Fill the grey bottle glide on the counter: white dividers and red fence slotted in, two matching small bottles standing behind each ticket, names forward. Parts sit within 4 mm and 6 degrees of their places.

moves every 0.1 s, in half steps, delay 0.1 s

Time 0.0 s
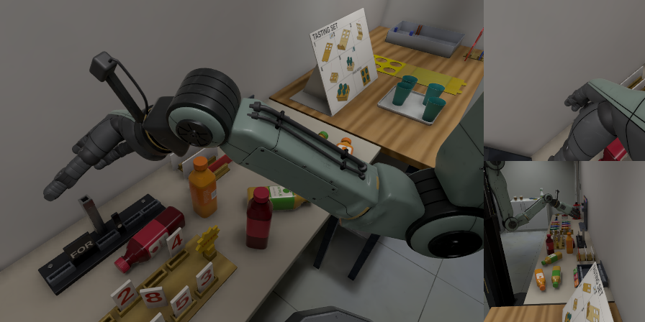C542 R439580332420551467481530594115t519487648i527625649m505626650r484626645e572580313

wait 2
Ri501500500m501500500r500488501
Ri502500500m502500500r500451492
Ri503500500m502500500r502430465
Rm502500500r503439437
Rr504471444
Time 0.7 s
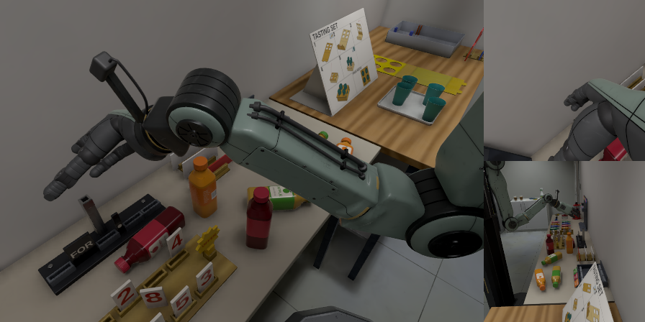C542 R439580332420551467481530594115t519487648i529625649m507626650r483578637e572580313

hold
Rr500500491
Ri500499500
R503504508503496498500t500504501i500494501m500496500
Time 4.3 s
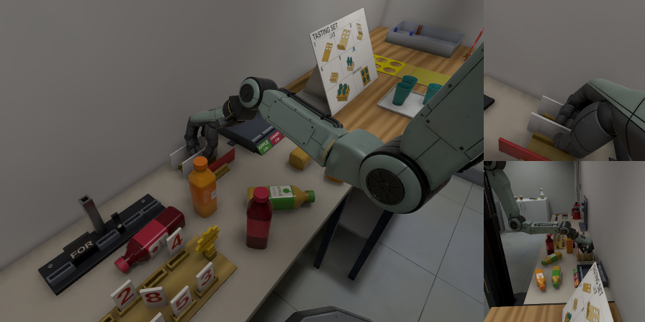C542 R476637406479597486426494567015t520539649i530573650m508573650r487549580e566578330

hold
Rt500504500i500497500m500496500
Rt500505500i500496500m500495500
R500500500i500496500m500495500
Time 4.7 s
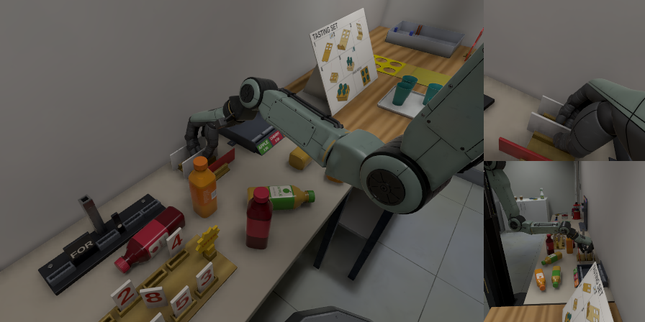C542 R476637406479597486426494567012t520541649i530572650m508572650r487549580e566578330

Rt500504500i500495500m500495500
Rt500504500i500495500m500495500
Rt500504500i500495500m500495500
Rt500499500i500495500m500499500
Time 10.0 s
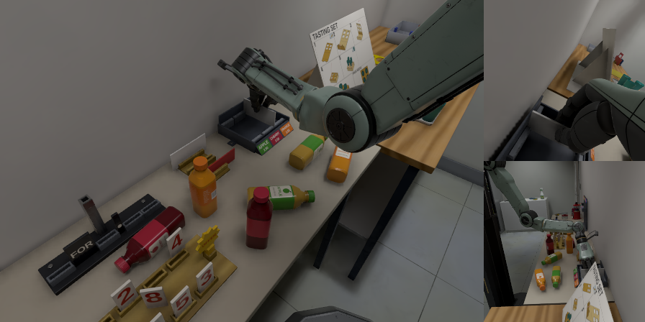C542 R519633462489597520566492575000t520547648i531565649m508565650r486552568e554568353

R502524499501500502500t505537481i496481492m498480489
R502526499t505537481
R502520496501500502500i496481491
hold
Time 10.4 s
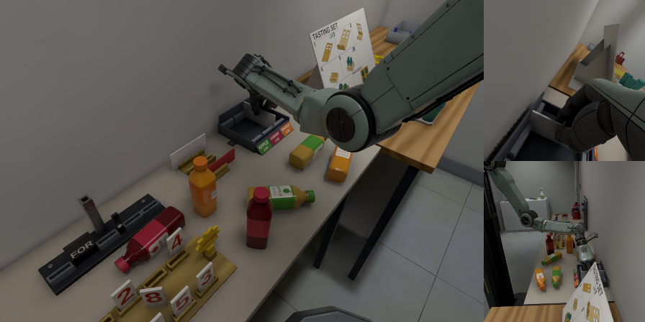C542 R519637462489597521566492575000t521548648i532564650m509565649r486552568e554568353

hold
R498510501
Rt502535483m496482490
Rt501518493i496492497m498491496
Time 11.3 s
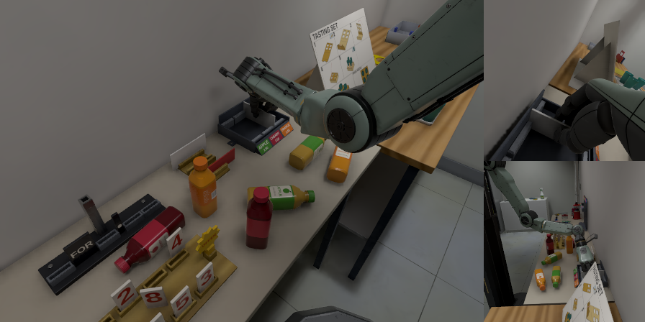C542 R519638462488597521566492575001t522545649i535566650m510566650r486552568e554568352

Rt500496500i500506500m500506500r500499501
Rt499492500i498508500m499508500r500498505
R500500500t498494501m498506501r500499506
Rt498497500i497503500m498502500r500499506
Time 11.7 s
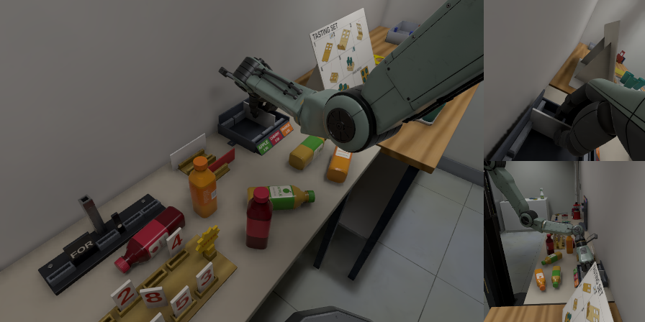C542 R519638461488597521566492575013t521540648i534572649m510573649r486550571e554568353

Rr501499506
Ri498499501r501499505
Rr500499504
hold
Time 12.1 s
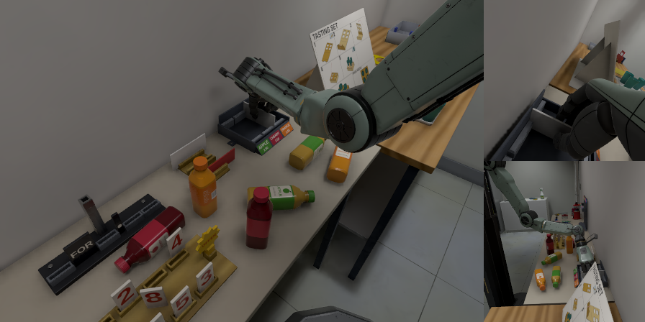C542 R519638461488597521566492575015t520539648i532574650m508574650r487549577e554568352

hold
R500488500r500500501
R500472500
R495458496501494502500
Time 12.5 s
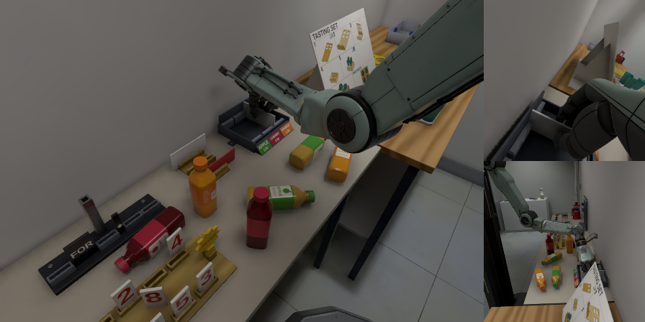C542 R519636461488597521566492575015t520539648i531573650m508574650r486549580e554568352

R488452486502482503500
R477460477505472504500
R466478468507468503500
R459492460508466504500
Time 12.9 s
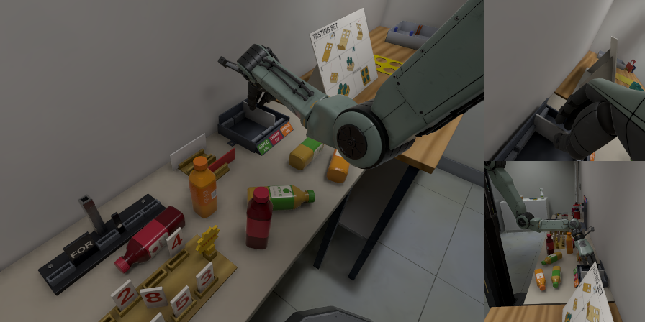C542 R515627458483596521554491584015t520539648i531573650m508574650r486549580e558572347

R458496459508464504500
R459498460508462504500
R459498460506464505500
R459496460507464507500
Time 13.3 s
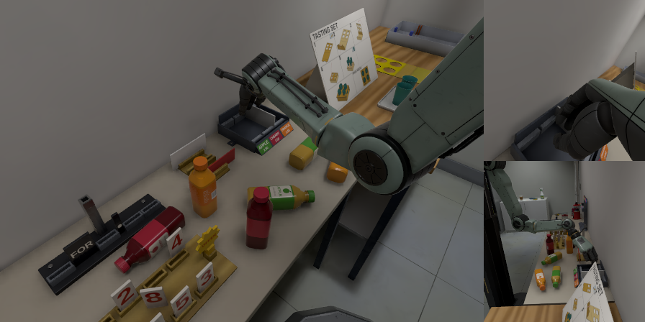C542 R506626449475594521530487595015t520539648i531573650m508574650r486549580e563576337

R460496462507464507500
R460496462506464505500
R457496462508464504500
R457498462508464504500
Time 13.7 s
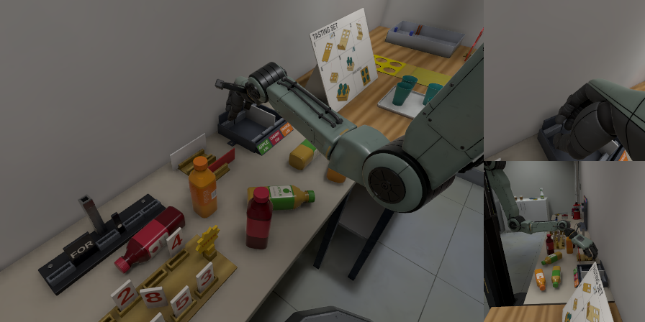C542 R496625440466592518504482598015t520539648i531573650m508574650r486549580e567578330

R459500460506464505500
R459498460506462505500
R457498462506462505500
R458498463507464507500
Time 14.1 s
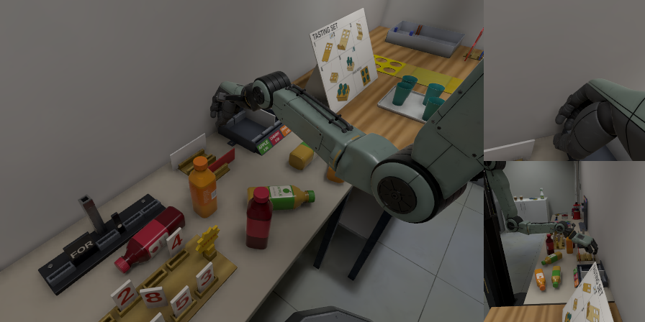C542 R487625431459590513477476594015t520539648i531573650m508574650r486549580e569579326

R458500463507464507500
R457498462506464505500
R457498462505464504500
R457500462506462505500
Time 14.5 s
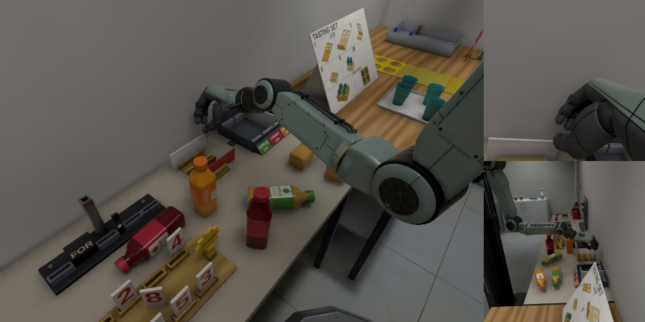C542 R476624422453588505451469582015t520539648i531573650m508574650r486549580e570579326

R456500464504462507500
R464506471503466505500
R475516481505472504500
R488516489502482503500
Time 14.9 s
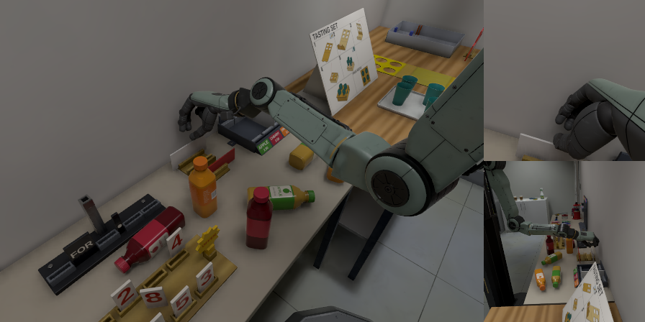C542 R469625415450587498435465567015t520539648i531573650m508574650r486549580e568578329

hold
R499502498
hold
R500500500
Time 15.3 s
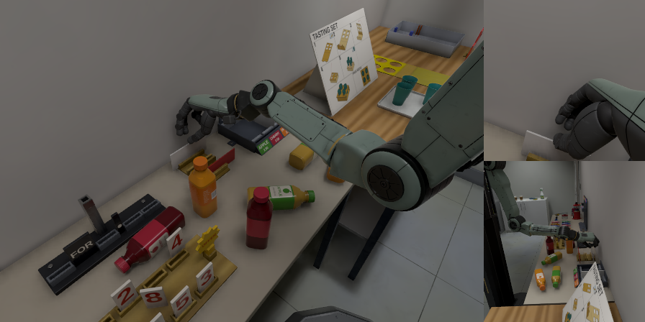C542 R467626414450586495432464564015t520539648i531573650m508574650r486549580e567578331

hold
R500504500
R500516500
R500528500
R503538501
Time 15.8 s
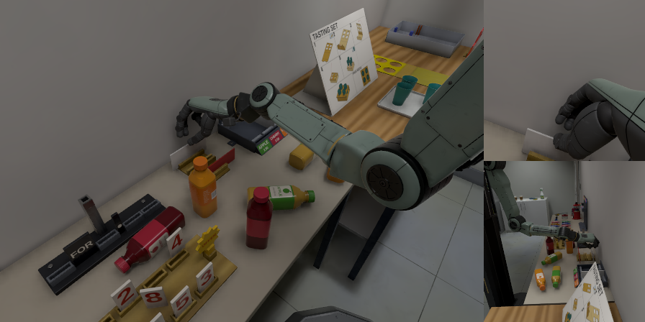C542 R467629414450586495432464564015t520539648i531573650m508574650r486549580e567577331

R501540502
R500532500
R500520500
R500510500
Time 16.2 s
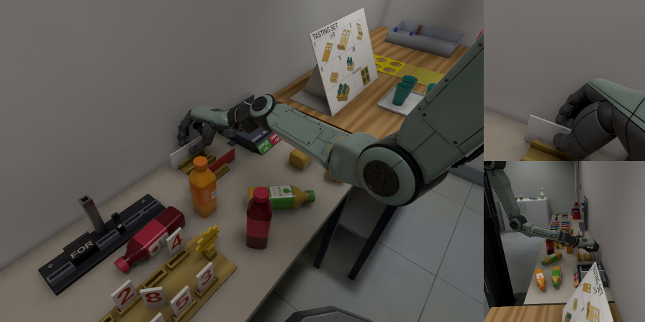C542 R468637414450586495432464564015t520539648i531573650m508574650r486549580e566577333

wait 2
Rt500499501i500499500
Rt500502501i500495500m500497501
Rt500504500i500494499m500496500
Rt500506500i500494500m500495500
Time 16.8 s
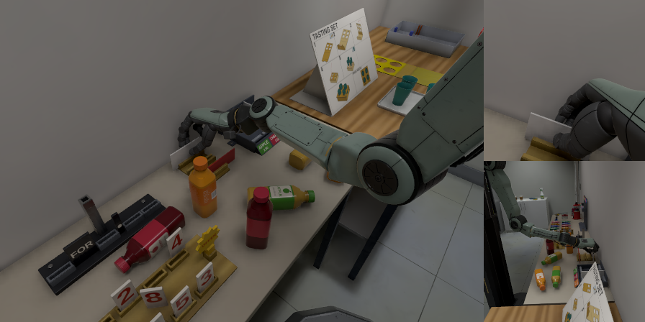C542 R467637414450586495432464564013t519539649i531570650m508572650r486549580e565577333

Rt500506500i500494500m500494500
Rm500495500
Rt500500499i499499500m500495500
Rt500505499i499496499m500498499
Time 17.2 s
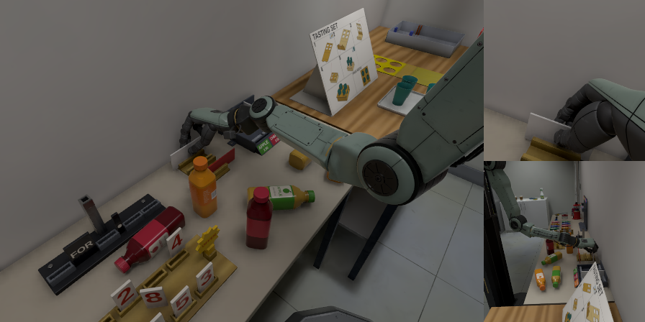C542 R467637414450586495432464564003t520544649i532566651m508566650r486549580e565577333

Rt501512496i498493497m499496497r500500497
Rt502519494i498490496m499494496r500500496
Rt502520493i498490496m499493496
R502492499i498490496r500500497
